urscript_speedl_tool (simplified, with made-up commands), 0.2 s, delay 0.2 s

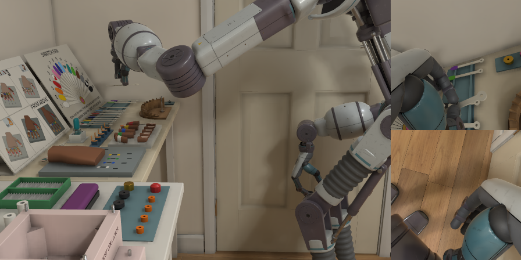R 484 758 1663, 58 77 -25, -72 63 29, 37, tips 21 29 153, 30 87 155, 6 87 154. L -294 310 1714, -3 100 3, 35 4 -94, 0, tips 24 -46 134, 28 -69 136, 9 -54 86. Base. Camera 1204, -1 28 96, 100 2 0

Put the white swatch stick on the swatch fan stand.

right: speedl(in_tool([0.000, 0.000, 0.000, 0.00, 0.00, 0.00]), a=5)
right: rq_move(176)
right: set_thumb([0.000, 0.000, 0.000])
right: set_index([0.000, 0.000, 0.000])
right: set_middle([0.000, 0.000, 0.000])
left: speedl(in_tool([0.047, 0.078, -0.010, -0.03, -0.05, -0.72]), a=5)
left: rq_move(255)
left: set_thumb([0.000, 0.000, 0.000])
left: set_index([0.000, 0.000, 0.000])
left: set_middle([0.000, 0.000, 0.000])
set_base([0.000, 0.000, 0.00])
